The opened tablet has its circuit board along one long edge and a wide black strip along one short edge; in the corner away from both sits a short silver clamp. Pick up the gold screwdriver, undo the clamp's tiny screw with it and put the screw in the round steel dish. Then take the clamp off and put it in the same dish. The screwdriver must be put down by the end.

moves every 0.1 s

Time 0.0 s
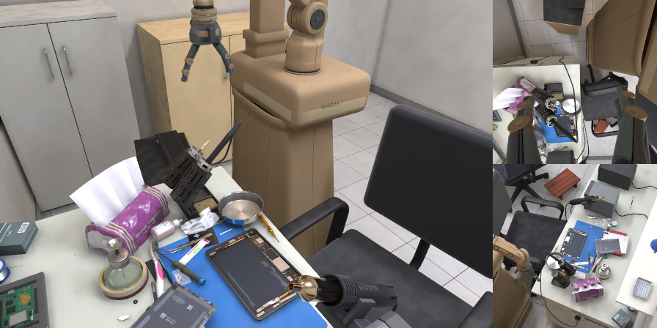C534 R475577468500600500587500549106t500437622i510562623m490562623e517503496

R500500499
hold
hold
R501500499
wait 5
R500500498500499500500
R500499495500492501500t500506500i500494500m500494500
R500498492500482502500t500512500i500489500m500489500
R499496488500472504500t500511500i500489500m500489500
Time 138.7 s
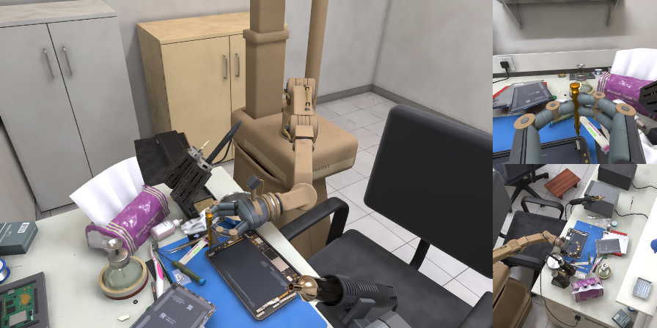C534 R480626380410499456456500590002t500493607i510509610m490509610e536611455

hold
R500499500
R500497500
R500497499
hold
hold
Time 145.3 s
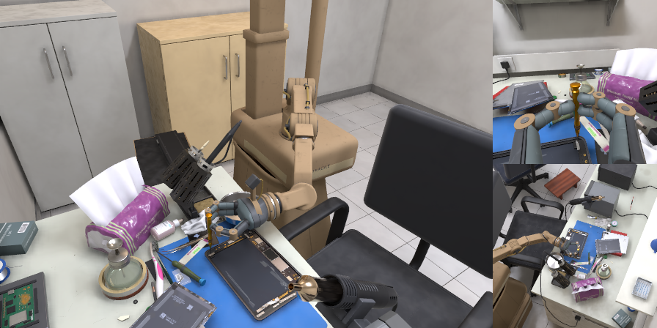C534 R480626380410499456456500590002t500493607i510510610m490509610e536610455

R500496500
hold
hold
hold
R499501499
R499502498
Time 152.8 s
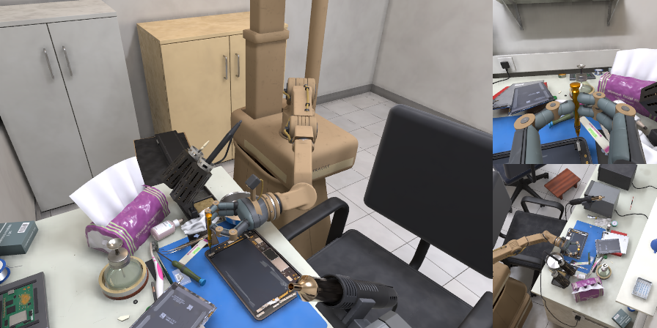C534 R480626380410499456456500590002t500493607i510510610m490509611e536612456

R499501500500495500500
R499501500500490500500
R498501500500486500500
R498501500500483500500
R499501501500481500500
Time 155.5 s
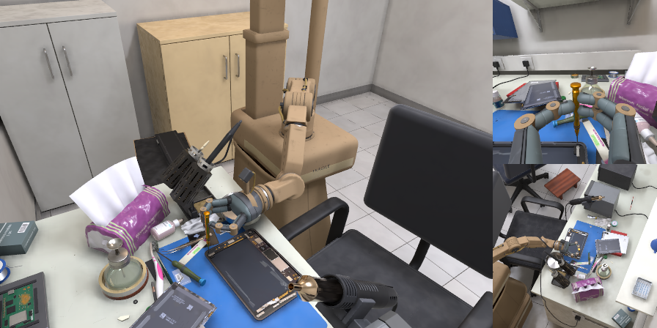C534 R480624379418499443443500582002t500493607i510510610m490509610e532596457

R502502499500518500500
R502501500500513500500
R502502501
R500501501500501500500
hold
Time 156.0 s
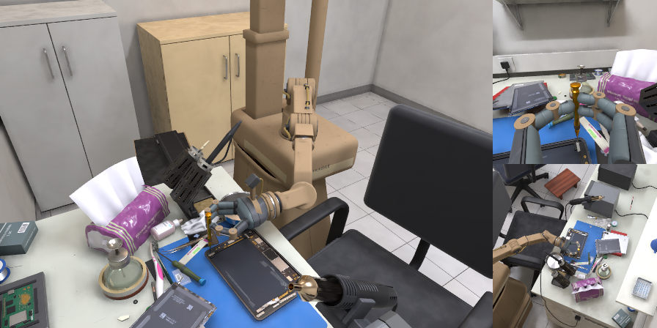C534 R480625380410499456456500590002t500493607i510510610m490509610e536610455

hold
hold
R500501499
R500502500
R500503500
hold
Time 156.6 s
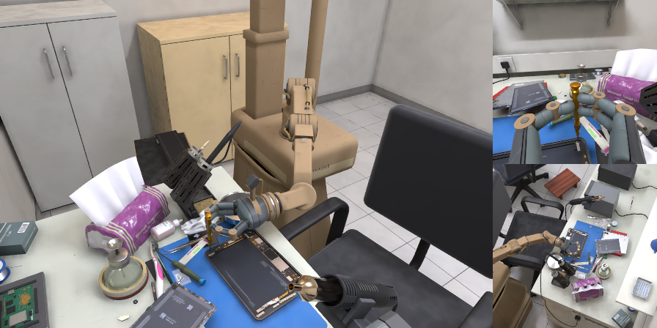C534 R480626380410499456456500590002t500493607i510510610m490509610e536611455

hold
hold
R499501500500495500500
R499501500500490500500
R499501500500486500500
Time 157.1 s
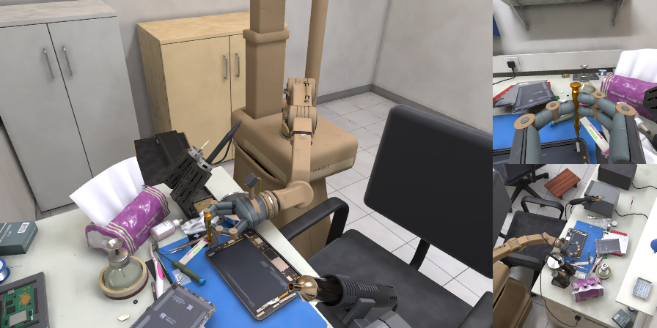C534 R480626380414498449449500586002t500493607i510510610m490509610e535603456

R499501500500483500500
R499501501500481500500
R499501501501481499500
R498501501501481499500
R498501500500481500500
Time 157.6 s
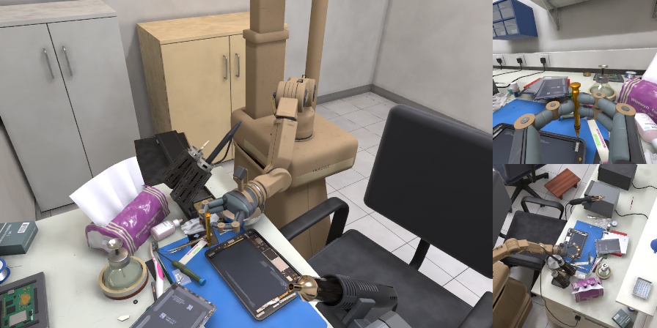C534 R480626380436499423423500564002t500493607i510510610m490509610e527590460

R499501500500481500500t500515483i500488493
R499501500500482500500
R499501500500485500500
R500501500500488501500
R500501499500493501500
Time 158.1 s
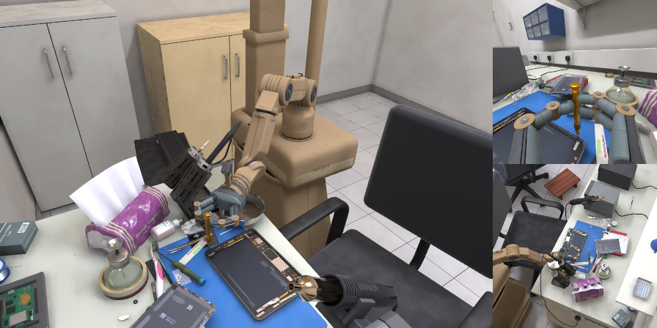C534 R480626380462499407407500538002t500493607i510509610m490509610e518588465

hold
hold
hold
R500499499
R500497498500501500500
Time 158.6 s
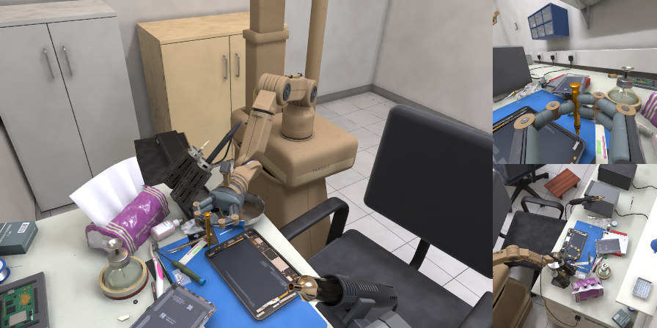C534 R480626380464499407407500536002t500493607i510509610m490509610e517587465

R500496498500507500500
R501497498500516501500
R502498498500524501500
R502499498500529501500
R502500498500531500500
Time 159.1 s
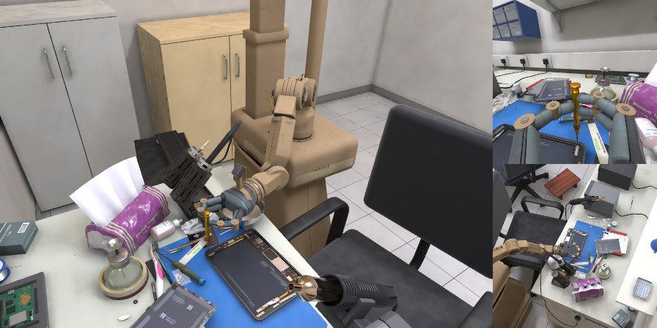C534 R480624379431498427427500569002t500493607i510509610m490509610e527589460

R502501499500530500500
R502502499500524500500
R502502499500518500500
R502501500500512500500
hold
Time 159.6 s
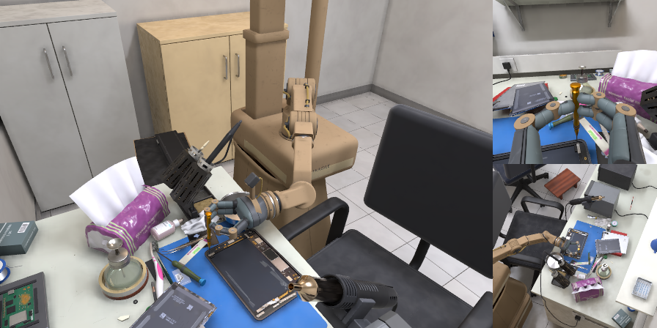C534 R480625380411499455455500589002t500493607i510509610m490509610e536608455

R500501500500501500500
R500501500
hold
hold
R500500500
R500501500
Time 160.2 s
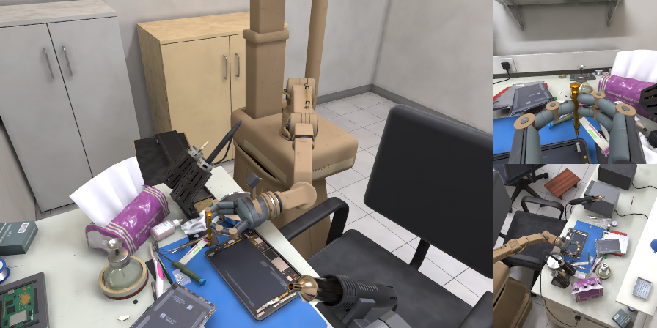C534 R480625380410499456456500590002t500493607i510509610m490509610e536610455

R500502500
R500503500
hold
hold
hold
hold
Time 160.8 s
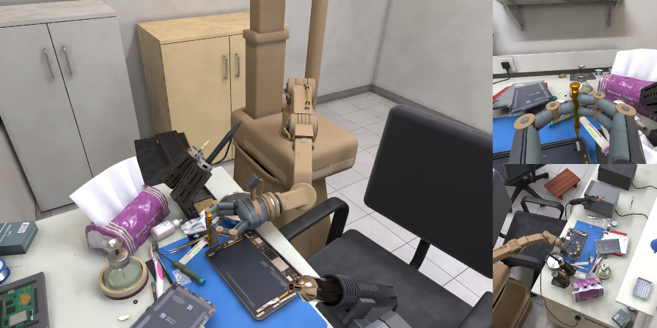C534 R480626380410498456456500590002t500493607i510509610m490509610e536610455

R500501499500496500500
R499501500500490500500
R499501501500486500500
R499501501500483499500
R499501500501481499500
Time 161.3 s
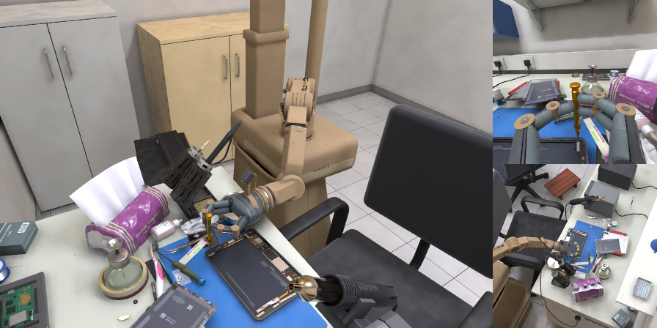C534 R480626380423498436436501577002t500493607i510509610m490509610e532596457

R499501500501481500500
R498501501500481500500
R498501501500481500500
R499501500500481500500
R499501499500482500500
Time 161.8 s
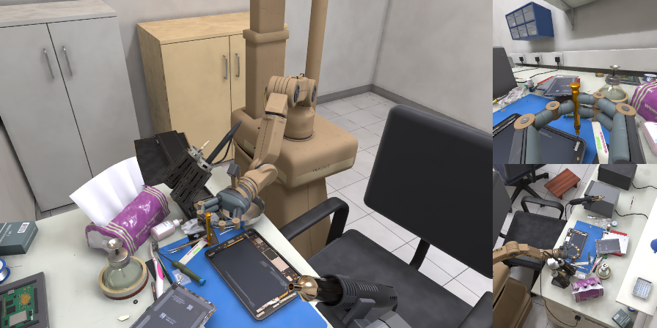C534 R480626380451499413413501549002t500493607i510509610m490509610e523588462

R499501500501484500500
R499501500501488501500
R500501499500493501500
hold
hold
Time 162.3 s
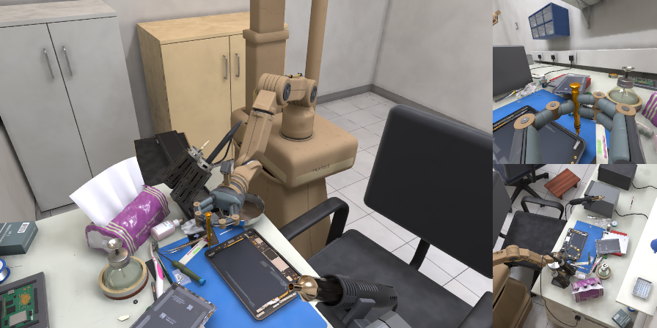C534 R480626380465499406406500535002t500493607i510509610m490509610e517587465

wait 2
R499499498
R500497498500502500500
R500496498499508500500
R501497498499516501500
R501498498500523501500
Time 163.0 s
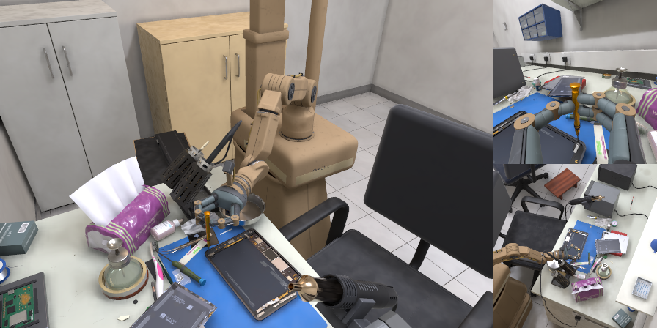C534 R480625380453498412412500547002t500493607i510509610m490509610e521587463

R502499498500528500500
R502500499500531500500
R502500499500531500500
R503501499500525500500
R503502499501518500500
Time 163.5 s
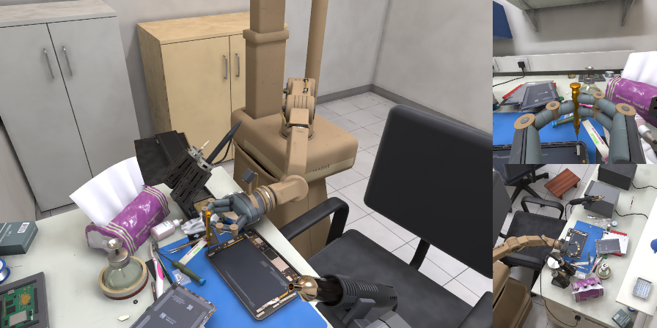C534 R480624380418498443443500582002t500493607i510509610m490509610e534600456

R501502500501512499500i500489495
hold
hold
R500500500499500501500
hold
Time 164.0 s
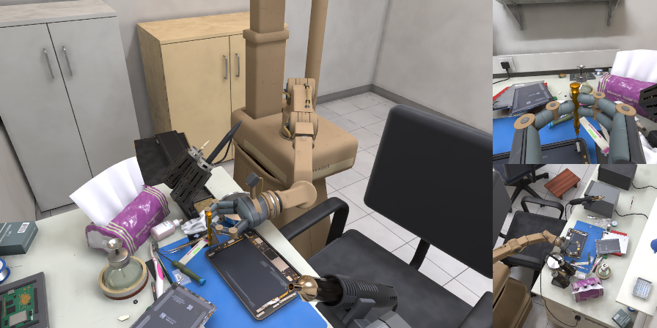C534 R480625380410499456456500590002t500493607i510509610m490509610e536609455

hold
hold
R500501499
R500502498
R500503499
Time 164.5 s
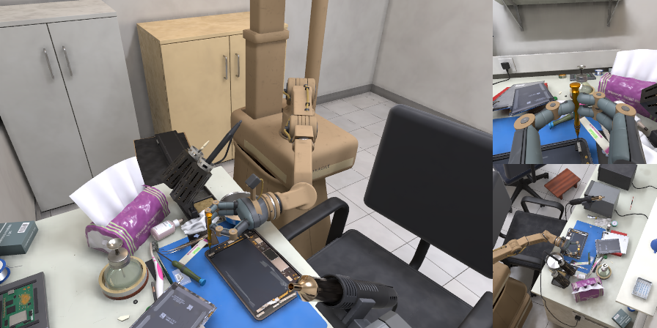C534 R480626379410499456456500590002t500493607i510509610m490509610e536611455

R500503500501500500500
hold
hold
hold
hold
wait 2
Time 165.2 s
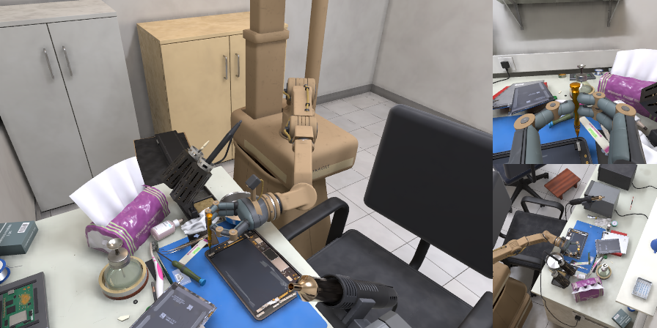C534 R480626380410499456456500590002t500493607i510509610m490509610e536612456

R499501499500495500500
R499501499500490500500
R498501501500486500500
R499501501500483499500
R499501501500481499500
